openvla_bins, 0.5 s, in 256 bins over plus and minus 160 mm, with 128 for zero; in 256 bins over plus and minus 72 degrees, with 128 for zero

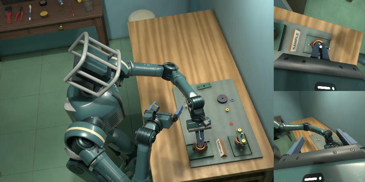R 129 64 1536, 45 -51 73, 87 9 -48, 110. L 312 251 1788, 15 94 31, -99 17 -2, 7. Base. Camera 1635, -10 -66 -75

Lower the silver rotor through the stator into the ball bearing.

128 128 128 128 128 128 255 128 130 131 128 128 128 1 128 128 128
